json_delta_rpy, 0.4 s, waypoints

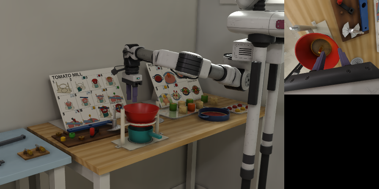R 666 218 194, 0 0 -100, 90 -43 0, 40. Base. Camera -256 1582 622, 52 -82 -24, -84 -54 1

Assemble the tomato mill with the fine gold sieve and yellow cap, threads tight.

{"arm": {"position": {"x": 120.4, "y": -25.1, "z": -26.2}, "rotation": {"roll": 0.7, "pitch": -0.2, "yaw": 4.1}}, "base": {"forward": -0.1, "left": -0.1, "turn_left": 0.0}}
